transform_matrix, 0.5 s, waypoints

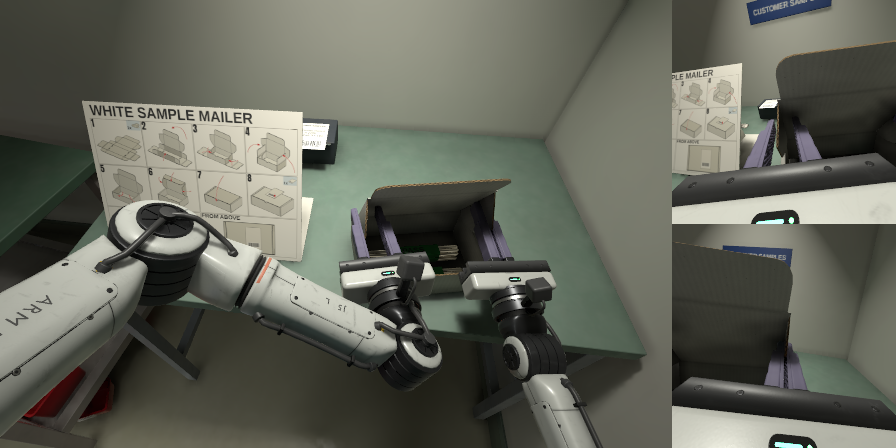R 563 -251 137, 99 7 9, 7 -100 -3, 2. L 529 -39 151, 98 15 -14, 16 -99 2, 32. Base. Head 2 50. Camera 147 2 581, 64 2 -77, 3 -100 0
right matrix: -0.088 0.071 0.994 0.563 -0.033 -0.997 0.068 -0.251 0.996 -0.027 0.090 0.137; gripper: 0.002
left matrix: 0.138 0.157 0.978 0.529 0.045 -0.987 0.152 -0.039 0.989 0.023 -0.143 0.151; gripper: 0.032
base: 0.000 0.000 0.000
head: 0.035 0.872

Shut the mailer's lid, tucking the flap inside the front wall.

right matrix: -0.086 0.072 0.994 0.563 -0.031 -0.997 0.070 -0.250 0.996 -0.025 0.088 0.135; gripper: 0.004
left matrix: 0.352 0.067 0.934 0.509 -0.012 -0.997 0.077 -0.036 0.936 -0.039 -0.350 0.162; gripper: 0.038
head: 0.032 0.872
